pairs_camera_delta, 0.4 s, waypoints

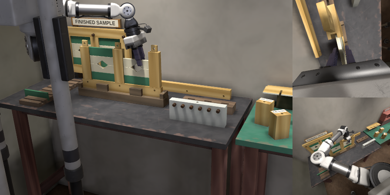R -21 -152 1586, 26 93 26, -44 35 -83, 24. Base. Camera 630, -4 -93 -37

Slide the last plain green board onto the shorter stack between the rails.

position x=-1 y=-10 z=-4 | base forward=+0 left=+0 turn_left=+0.0
